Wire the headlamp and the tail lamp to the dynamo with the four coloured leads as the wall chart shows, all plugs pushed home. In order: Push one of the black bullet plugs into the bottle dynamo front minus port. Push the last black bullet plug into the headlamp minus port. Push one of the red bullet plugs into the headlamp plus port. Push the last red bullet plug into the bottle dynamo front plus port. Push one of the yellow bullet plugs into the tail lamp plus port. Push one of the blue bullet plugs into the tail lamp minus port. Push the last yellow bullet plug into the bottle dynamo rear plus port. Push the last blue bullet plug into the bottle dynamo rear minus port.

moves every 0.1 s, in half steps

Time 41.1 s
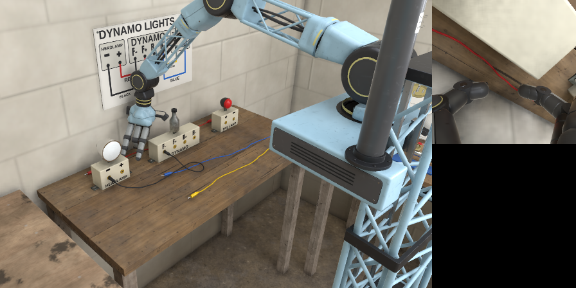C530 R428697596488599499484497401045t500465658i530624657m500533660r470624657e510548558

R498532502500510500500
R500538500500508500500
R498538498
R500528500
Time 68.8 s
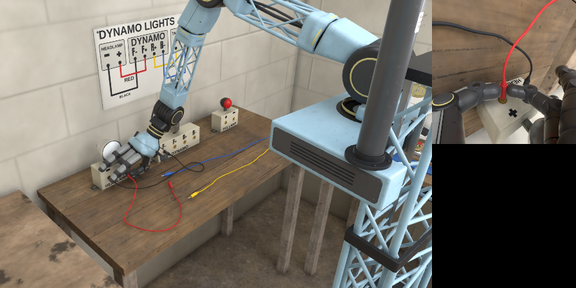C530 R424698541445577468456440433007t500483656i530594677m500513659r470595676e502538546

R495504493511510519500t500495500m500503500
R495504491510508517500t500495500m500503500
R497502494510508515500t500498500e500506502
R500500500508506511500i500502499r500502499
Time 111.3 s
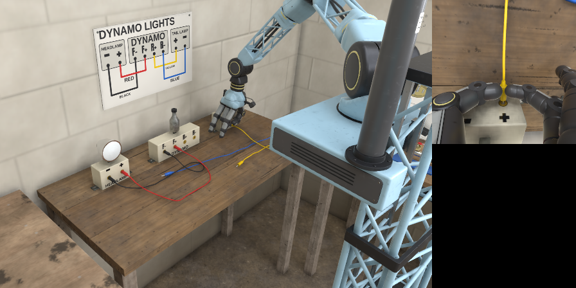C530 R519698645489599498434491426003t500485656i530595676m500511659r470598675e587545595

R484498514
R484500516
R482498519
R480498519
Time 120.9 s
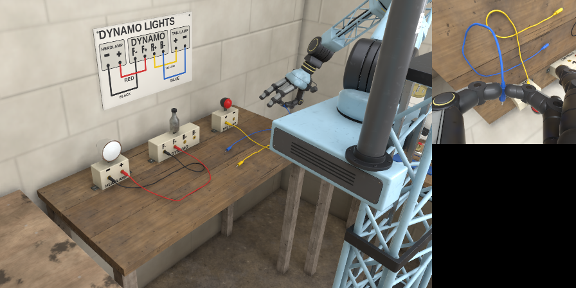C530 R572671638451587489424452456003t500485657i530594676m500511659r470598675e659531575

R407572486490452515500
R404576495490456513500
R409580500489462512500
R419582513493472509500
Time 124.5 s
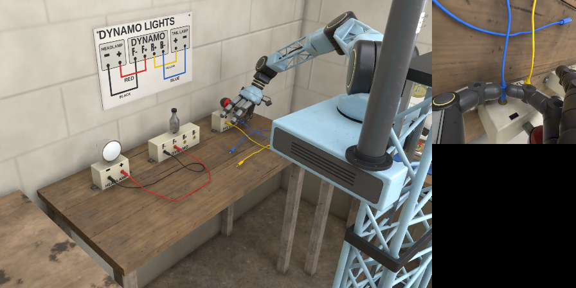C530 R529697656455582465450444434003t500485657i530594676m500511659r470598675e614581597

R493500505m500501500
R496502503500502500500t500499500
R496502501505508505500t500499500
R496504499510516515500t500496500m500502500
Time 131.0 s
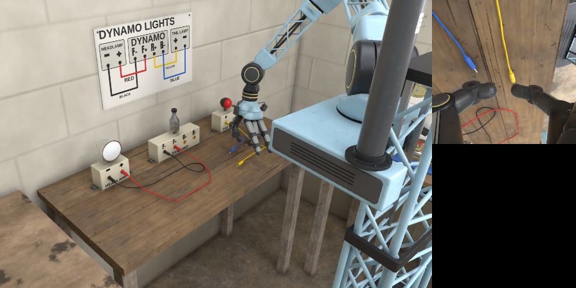C530 R530689586492598485563493423021t500476657i530624657m500521660r470624657e607530591

R502542451514466500500e423490498
R501532480506486499500e460506503
R501518496e486510504
R502506500500500500500e494504501
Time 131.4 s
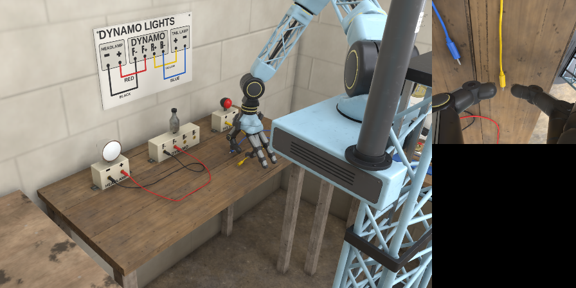C530 R531696580494599491574498433021t500476657i530624657m500521660r470625657e596529591

R498498498e500502500
R498498498
hold
hold
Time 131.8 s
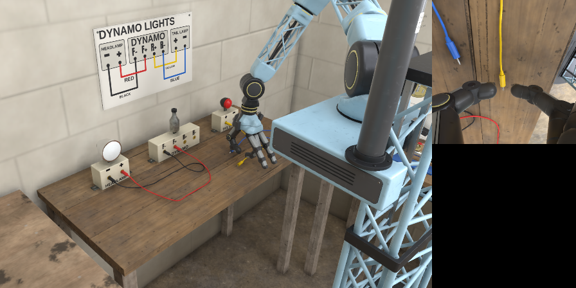C530 R530696579493599491574499433021t500476657i530624657m500521660r470625657e596530591

hold
hold
hold
hold
R496506501500496498500
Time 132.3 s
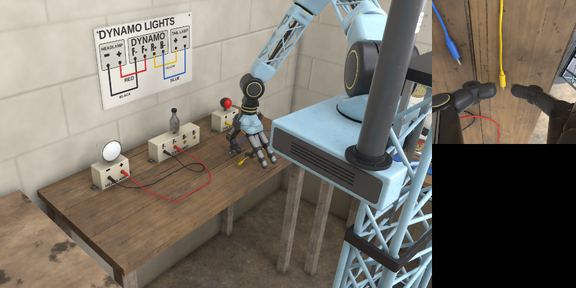C530 R530696579493599491574499433021t500476657i530624657m500521660r470625657e596530591

R492514501498490498500
R492526501498484498500
R496534501497480496500
R498538500498486498500
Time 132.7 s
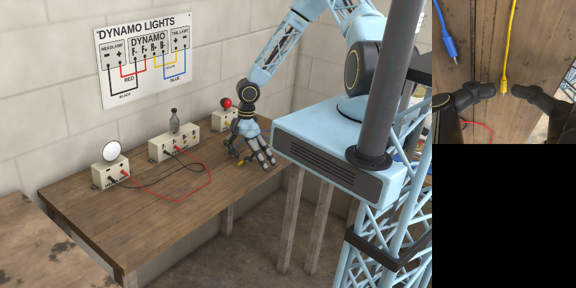C530 R529701580497599488581496442021t500476657i530624657m500521660r470625657e594536593

R498534500500494500500
R500524500
R500514500
Rt500500501
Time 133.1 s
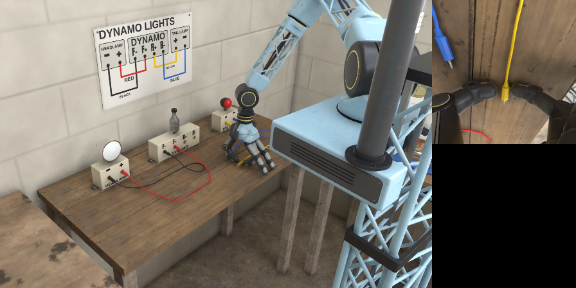C530 R529706580497599488583496444020t500477657i530624657m500521660r470625657e592540594

hold
hold
Rt500502501m500497500
R502504500t500504501m500495500
hold
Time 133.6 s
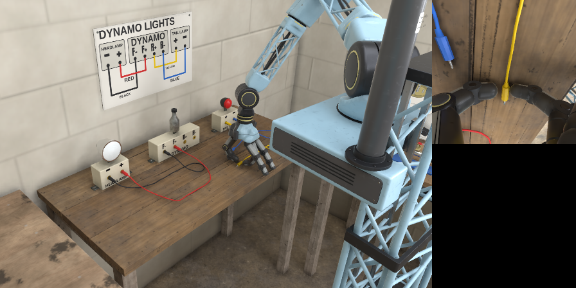C530 R529706580497599489583496444017t500478657i530624657m500519660r470625657e592540594

Rt500503501m500496500
Rt500503501m500496500
Rm500496500
Rt500503501m500496501
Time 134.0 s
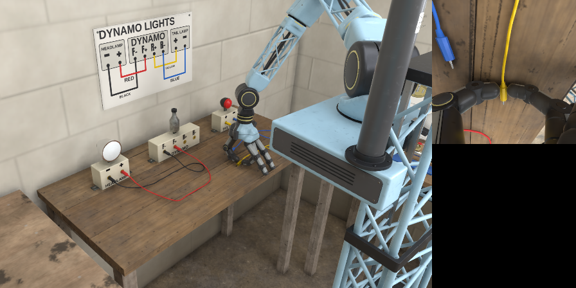C530 R529706580496599489583497444009t500482657i530624657m500514660r470625657e592540594

Rt500503501m500496501
Rt500501499i500499501m500496497r500499501
Rt500508495i500495504m500485490r500495505
Rt500514491i500493506m500476483r500493506
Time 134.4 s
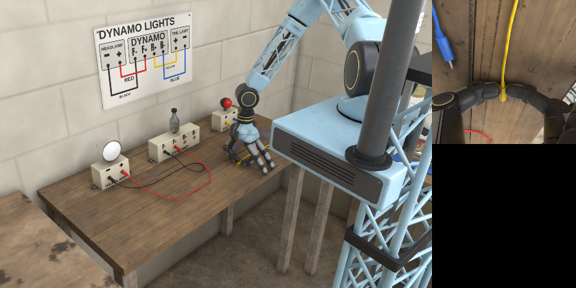C530 R529706580497599489583496444006t500483657i530624657m500512660r470624657e592540594

R502500498t500516490i500492506m500475482r500493506
R502480498t500515492i500492506m500476485r500492506
R503452496t500516492i500492506m500476484r500492506
R511418490i500492505m500475483r500492506e536438481
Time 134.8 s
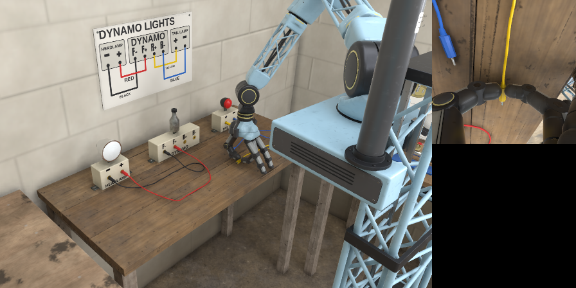C530 R529704580497599488583496444003t500484656i530615664m500511659r470616664e593536593

R518394483t500517491i500492505m500473482r500492505
R527386476t500517490i500492505m500472481r500492505
R532388469i500492505m500472480r500493504
R534388465498502498500i500492504r500493504e560410450
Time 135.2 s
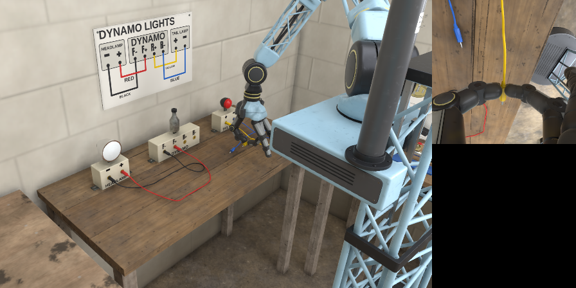C530 R534678575497599489583497444002t500485657i530605671m500511660r470605672e603515585

R534388467i500492504r500494503
R532388469496504499500i500493504r500495502
R526386470496506499500
R524386469496506499500i500497502r500496502
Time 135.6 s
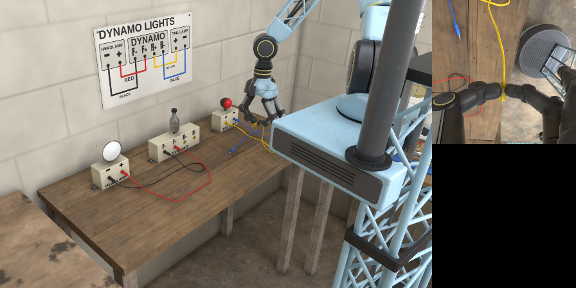C530 R541657569497599488581495442002t500485657i530597675m500511660r470599675e615495571

R519392461494512497500e551430429
R498424440489530491500e512450452
R474468423484548488500
R457526435480556489500
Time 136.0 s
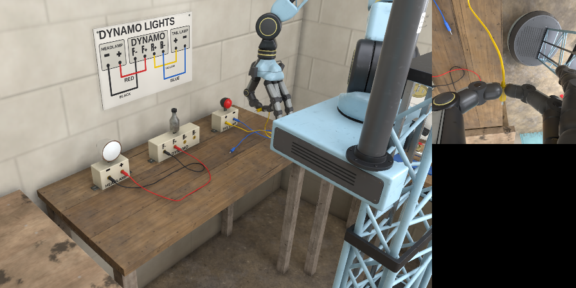C530 R543638558499599484570490429002t500485657i530595676m500511660r470596676e617483559

R454572458479556491500
R459602479479556493500
R462612491479554495500
R456608504479556497500e457600574
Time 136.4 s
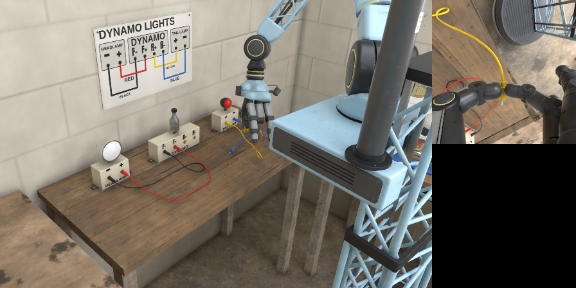C530 R532657549495595469529471409002t500485657i530595676m500511660r470595676e604499575

R448600517480560499500e473602566
R438588533478562501500e498610561
R431578544476566505500e517614554
R429566558479564507500e534610546
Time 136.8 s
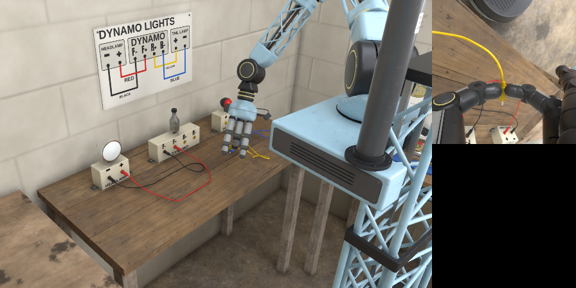C530 R518676555479588458486455412002t500485657i530595676m500511660r470595676e602522588

R427552574481560509500
R427542586485554510500
R428536592489546512500
R433542584493534511500
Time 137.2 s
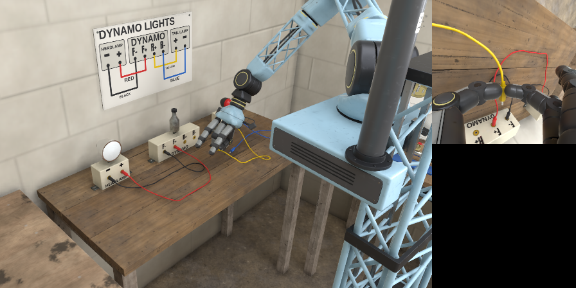C530 R502686572458581460457443430002t500485657i530595676m500511660r470595676e608544595

R441556570497522506500
R454556551499512504500
R470542530
R486520514
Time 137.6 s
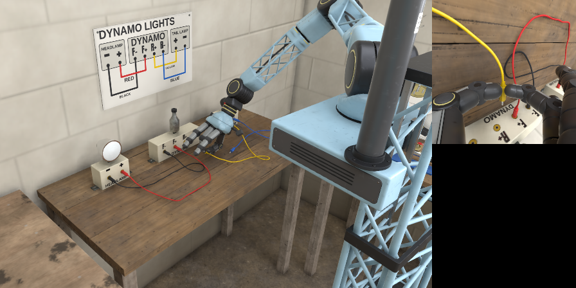C530 R492697584451579462452440437002t500485657i530595676m500511660r470595676e605560598

R495506507
hold
hold
R498498502
